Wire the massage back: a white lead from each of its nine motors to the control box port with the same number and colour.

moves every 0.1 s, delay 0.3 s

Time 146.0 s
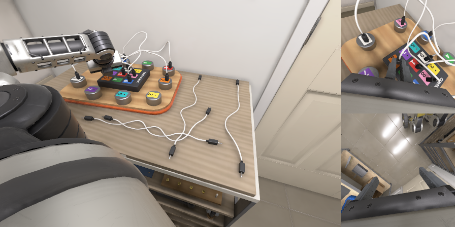C543 R619535206500600500435500576110e587497144 L435580398469571563589500545012e402531313 E549544

L499506500
hold
hold
hold
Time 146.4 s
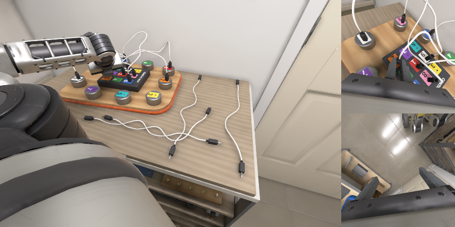C543 R619535206500600500435500576110e587497144 L435582399469571563590500544012e402532313 E549543

L499506500499500500500
L499509501498500500500
L499512501
L499515501497500499500
L499513501
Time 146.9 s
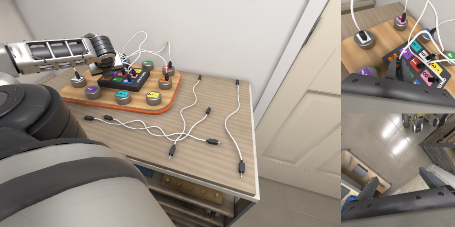C543 R619535206500600500435500576110e587497144 L435583399469571563590500544012e402532314 E549544

L498513501
hold
L498513502
hold
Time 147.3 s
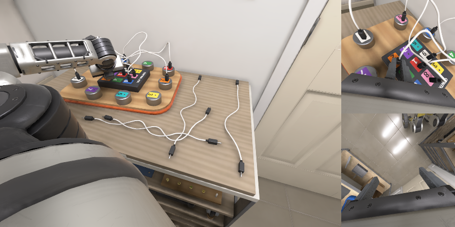C543 R619535206500600500435500576110e587497145 L435584400469571563590500544012e403532315 E549544

hold
L498509501498500499500
L499506501499500500500
L499503500
L499500500500500500500
L500499499
L500498499
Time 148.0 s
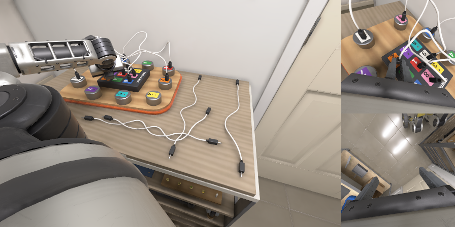C543 R619535206500600500435500576110e587497144 L435584399469571563590500544012e403532314 E549544

hold
hold
L500498499500500500511
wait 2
L500499500
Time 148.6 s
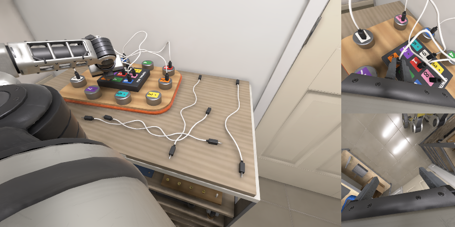C543 R619535206500600500435500576110e587497144 L435584399469571563590500544012e402532313 E549544

L502494497497500499500
L505485490491500496500
L507475485485500492500
L510465481481500490500e503503505
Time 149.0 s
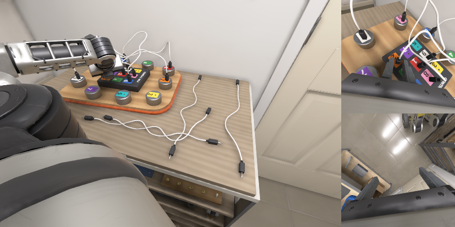C543 R619535206500600500435500576110e587497144 L435583398469572563590500544023e402532313 E549544

L511456482484496489500e506504510
L511449486491490487500e509501514
L514446490498482485506e512500517
L520445492502475483500
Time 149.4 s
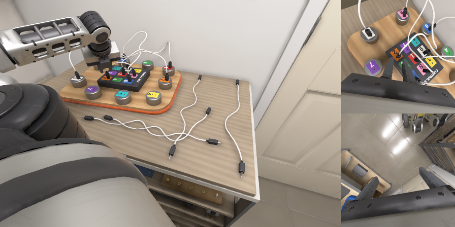C543 R619535206500600500435500576110e587497144 L439570391478587545589499545023e403532315 E549543

L532457490504471482500
L546477486503471482500
L555493483503472483500
L558503482502473484500
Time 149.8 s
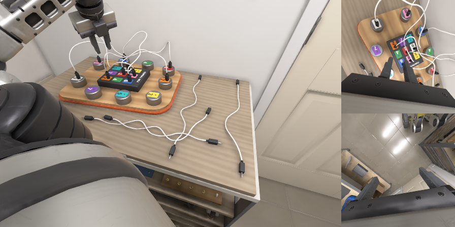C543 R619535206500600500435500576110e587497144 L446547387488592538570481569029e409531323 E549544

L558511481501473484500
L558516481500474483500
L557520482500474483500
L556523482500474483500
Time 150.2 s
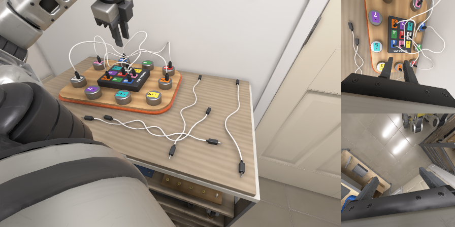C543 R619535206500600500435500576110e587497144 L470544379496592538530465589029e417529330 E549544

L555526482499474483500
L553527483498474483500
L550530484498474484500e527499514
L545533485497475484500
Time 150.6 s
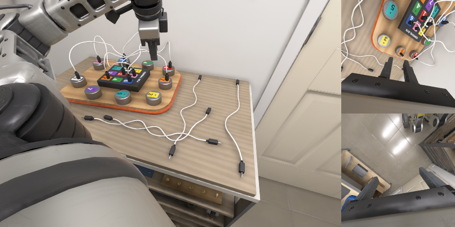C543 R619535206500600500435500576110e587497144 L495553370504592538485463592029e427527337 E549544

L541535487497476484500
L538538488497477485500
L536538489496478486500
L534536490496479486500
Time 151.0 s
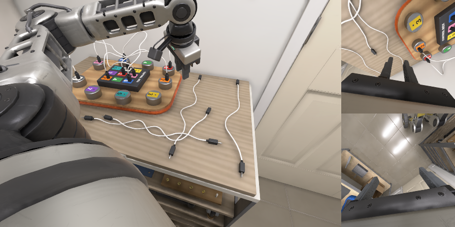C543 R619535206500600500435500576110e587497144 L515567363512592537444475579029e439528343 E549544

L529531491497482488500
L521524493497487491500
L513515496498492494500
L505506498
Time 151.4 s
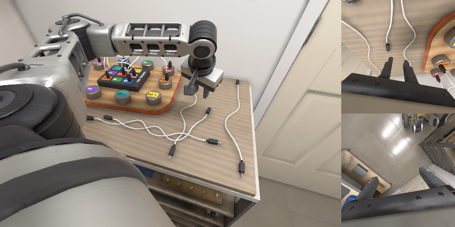C543 R619535206500600500435500576110e587497144 L531583358518591537419493558029e450534346 E549544

hold
L500499500500500500500
hold
hold
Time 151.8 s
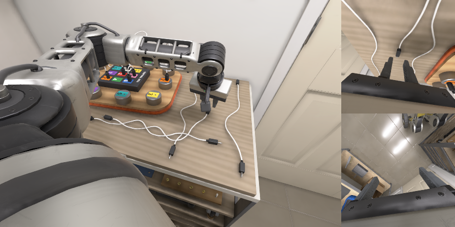C543 R619535206500600500435500576110e587497144 L536588356521591537413500549029e453535347 E549544

L500500500
L500503501504500498495
L501507503510500495500
L502510504515500492500e495505498
L503510504517500490500e495507498
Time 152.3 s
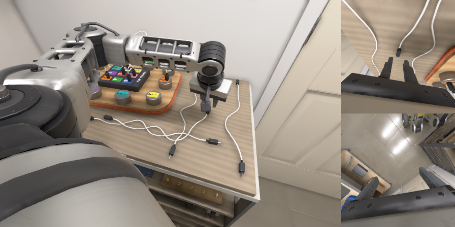C543 R619535206500600500435500576110e587497144 L536589357522589539413500549024e452536347 E549544

L502511502516500491500e498510498
L501513501512501494500e499509499
L501512501507501496500e499508499
L501512501503500498500e502508499
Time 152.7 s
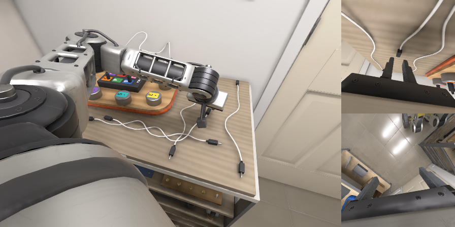C543 R619535206500600500435500576110e587497144 L537594358532575558413500549024e451539346 E549544

L500509501e501503500
hold
L500500500500500500476
hold
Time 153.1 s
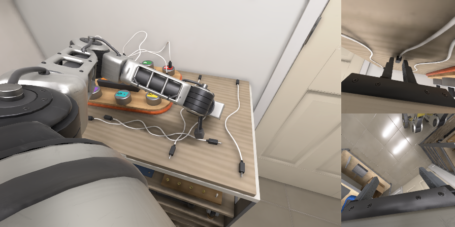C543 R619535206500600500435500576110e587497144 L537598358536570562413500549024e451542346 E549543

L500500500
hold
L500493502
L500479506499498499500
L495466512495494493500
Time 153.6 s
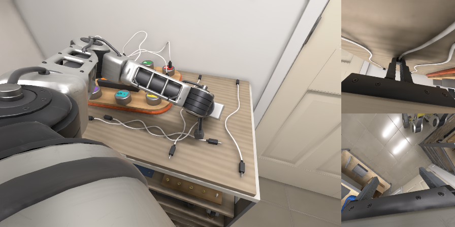C543 R619535206500600500435500576110e587497144 L537598359536570562413500549012e451542346 E549544

L486458517490487486500
L477454520486482480500
L473451519484480477500
L469450516483478477500
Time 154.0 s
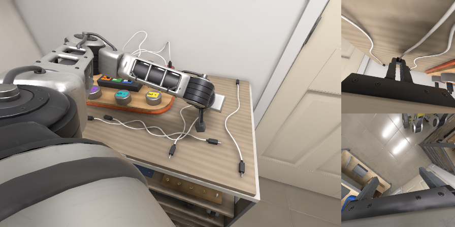C543 R619535206500600500435500576110e587497144 L535588362536570561410509543012e444537344 E549544

L467450512482478478500
L465452510482478478500
L463455511481477478500
L458462512480477478500
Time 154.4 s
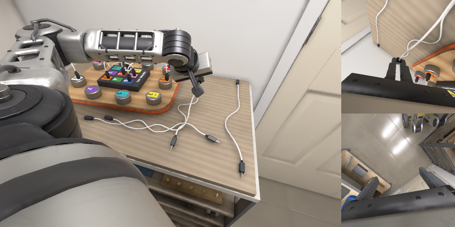C543 R619535206500600500435500576110e587497144 L523566370542572555411546507012e426530337 E549544

L452470513479477479500
L447478515478477480500e471504470
L444485517478477480500e475506471
L443489518479477481500e481506474
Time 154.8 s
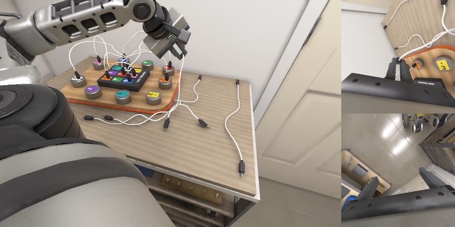C543 R619535206500600500435500576110e587497144 L503547376548573548440568457012e412528325 E549544

L444489519479477482500e487505481
L445490520478478483500e493505489
L445491521477478483500
L446498521477477484500
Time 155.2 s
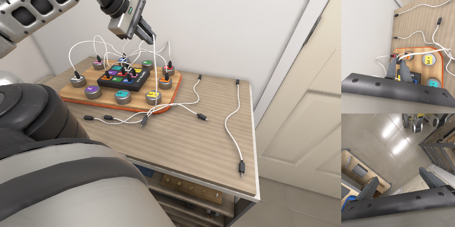C543 R619535206500600500435500576110e587497144 L481541383553573543476562425012e403531314 E549544

L448510520477478485500
L457520518479480486500
L469526513482483489500
L479524509486487492500
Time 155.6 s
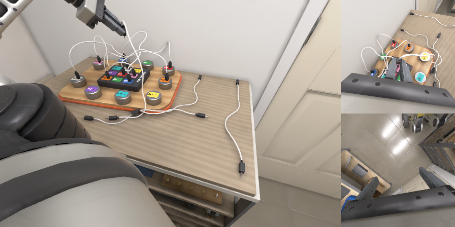C543 R619535206500600500435500576110e587497144 L457539392559573536517532407012e402531312 E549544

L487518505490491495500
L493511503494495497500
L497505501498498499500
hold
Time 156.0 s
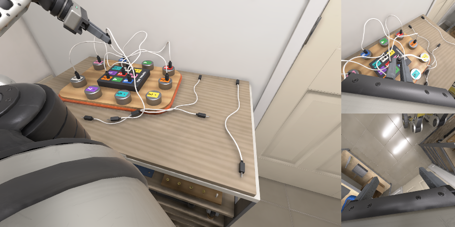C543 R619535206500600500435500576110e587497144 L445549397562572531541504409012e401531312 E549544

hold
hold
L497501513
L493503526500500499500
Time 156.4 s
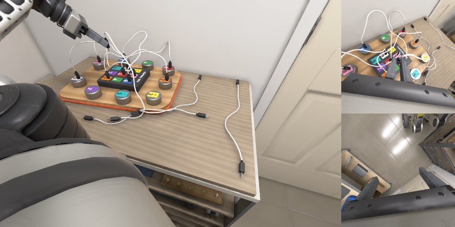C543 R619535206500600500435500576110e587497144 L444551398563572531544500410012e401531312 E549544

L492506531
L492509529
L495515519501499500500
L498522507
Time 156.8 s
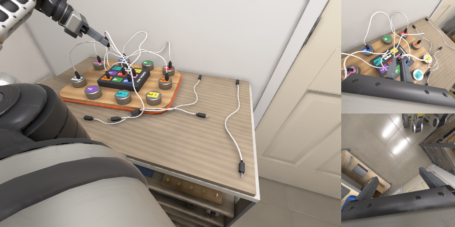C543 R619535206500600500435500576110e587497144 L442552405563571530544499410012e407530320 E549544

L498525501
L499525500
L500525500
L500525500
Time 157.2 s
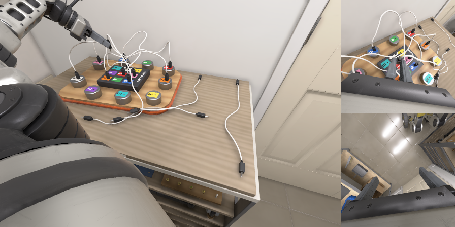C543 R619535206500600500435500576110e587497144 L440560411563571531544500410012e409530323 E549544

L499525500
L499525500
L499522499
L498517499
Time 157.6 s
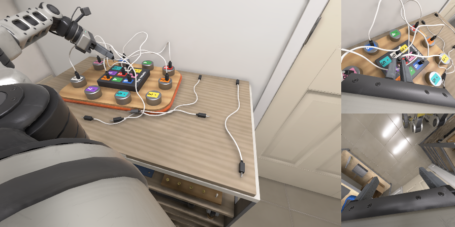C543 R619535206500600500435500576110e587497144 L440571412563571531544500410012e409531322 E549544

L495509497
L493503496
hold
hold
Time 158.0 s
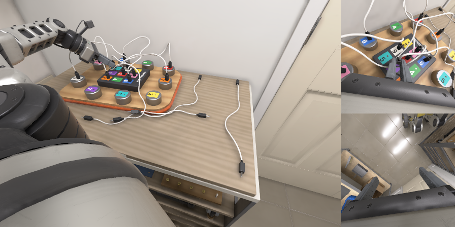C543 R619535206500600500435500576110e587497144 L439579411563571531544500410012e409532322 E549544

L500501500
L500503500
L500504500
L501505501
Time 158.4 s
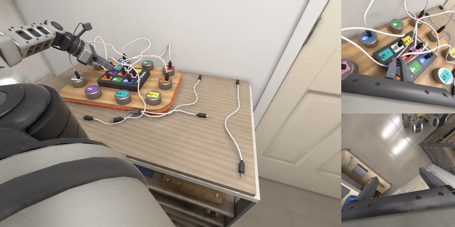C543 R619535206500600500435500576110e587497144 L438580410563571531544500410012e408532322 E549544

L501506501
L501506501500500501500
L501505501
hold
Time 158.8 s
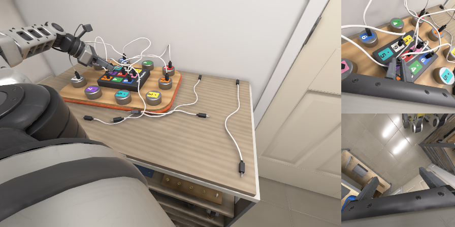C543 R619535206500600500435500576110e587497144 L438581410563571531544500410012e409532322 E549544

hold
hold
L501505501500500501500
L501509501
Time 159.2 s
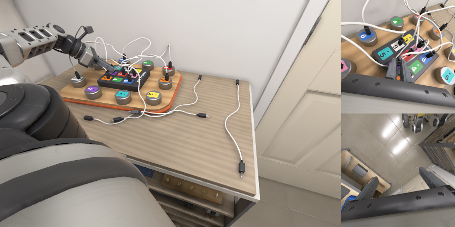C543 R619535206500600500435500576110e587497144 L438582410563571531544500410012e409532322 E549544

L501511501499500501500
L501513501499500502500
L502513501
L502511501
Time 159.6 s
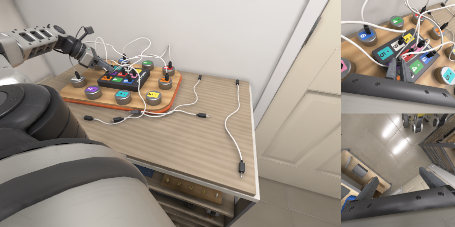C543 R619535206500600500435500576110e587497144 L438583411563571531544500410012e409532323 E549544

hold
hold
hold
L502508501499501501500
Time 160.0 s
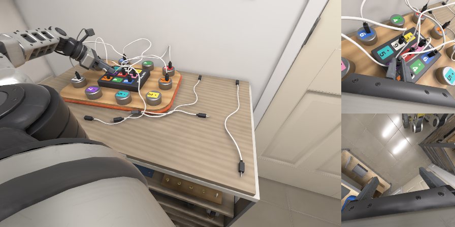C543 R619535206500600500435500576110e587497145 L438584411562571531544501410012e409532323 E549544

L501505501499501500500e501504499
L501502500500500499500
L500500500
L500498500
L500497500
L500497500501500499500
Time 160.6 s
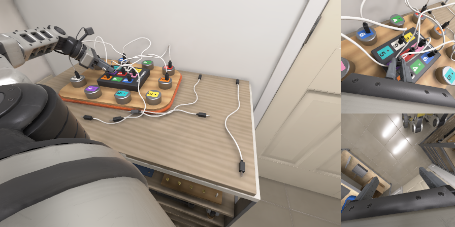C543 R619534206500600500435500576110e587496144 L438583410563571531544500410012e409532322 E549544

hold
hold
L500497500500500499511
hold
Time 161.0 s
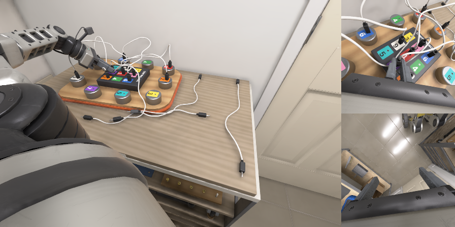C543 R619534206500600500435500576110e587496144 L438583410563571531544500410012e409532322 E549544

hold
hold
L499500499500500501500
L494492496497500506500
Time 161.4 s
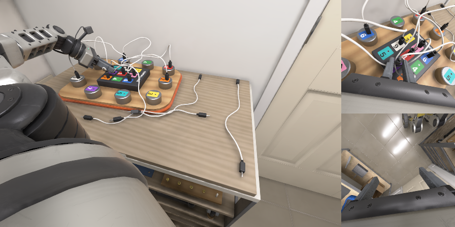C543 R619534206500600500435500576110e587496144 L438582410564570531544500410023e409532322 E549543

L489482493494500512500
L484471491492500517500
L481463490491500518500
L486455492493502517500
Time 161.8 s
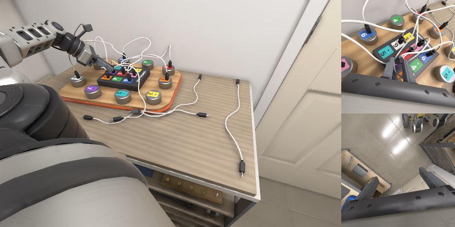C543 R619534206500600500435500576110e587496144 L435579409557577528544500410023e408531321 E549544

L492449494495503516500
L498445495497504514500
L501447495498504512500
L502467497499503507500
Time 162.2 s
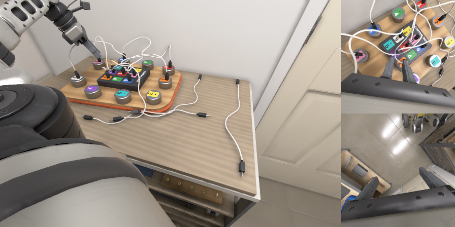C543 R619534206500600500435500576110e587496144 L429559405536591519542502409023e412528325 E549544

L502489499
L500499500
hold
Le500497499
